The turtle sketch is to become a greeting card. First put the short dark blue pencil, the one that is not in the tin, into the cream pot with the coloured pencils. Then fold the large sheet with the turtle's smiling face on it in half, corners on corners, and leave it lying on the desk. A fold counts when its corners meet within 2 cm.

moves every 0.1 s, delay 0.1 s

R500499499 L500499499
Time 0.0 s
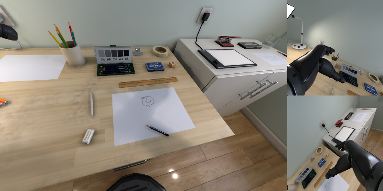C552 R577493310436559549572526564096t515488623i521606624m504606625r487607622l472604602e628510224 L445515290537547580578531446096t515512623i521394624m504394625r487393622l472396602e377533230

Lm500502500
Li498500500m500519499r500511501l500502501
Li496500500m500544485r500542494l502524507
Li495500500m502555462r502563467l506554496
Lm502540456r503550448l507561468
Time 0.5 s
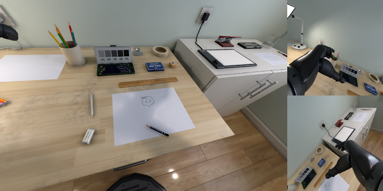C552 R577493310436559549572526564096t515488623i521606624m504606625r487607622l472604602e628510225 L446515290537547580578531446085t515512623i518395624m504428617r487423620l473411608e377533230

Li498500500l505538455
Ll501511465
L499499499m500501494l500500486
Li500501500m500500495r500500495l500499494
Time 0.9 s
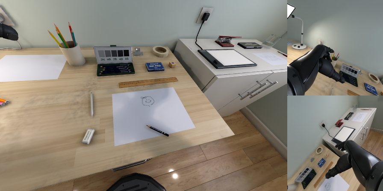C552 R577493310436559549572526564096t515488623i521606624m504606625r487607622l472604602e628510225 L446515290537547580578531446071t515512623i515395624m506457579r490460571l478462564e377533230

L504501501498503500500t500494501i500506501
R499498498 L512505505495507500500t500489501i500511501
L523510512490513500500t500488501i500514498
L533516518486518500500t500489499i500514492
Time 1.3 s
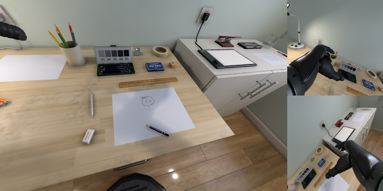C552 R577493310436559549572526564096t515488623i521606624m504606625r487607622l472604602e628510225 L449517292542551575575528440059t515504624i516404625m506457574r490460566l478461560e377533231

L540520520484522499500t500490493i500513484
L545524520483525499500t500488485i500511485e514512526
L548526517485526498500t501489484i501510491e516514526
L551529515486526498500t501490489i502511498
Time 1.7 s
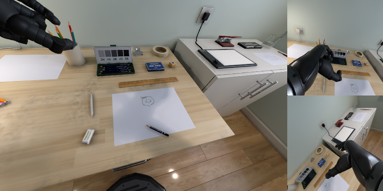C552 R577493310436559549572526564096t515488623i521606624m504606625r487607622l472604602e628510224 L467526299562565545551510415034t516488614i516422609m506457574r490460566l478461560e382537241

L552532511488525497500t501488495i501511500
L553536507491525496500t501490498i501505500
L552538501494523496500t500496500
R499499499 L551538495497522497500t500497498i501505497m500500499r500499498l500499498
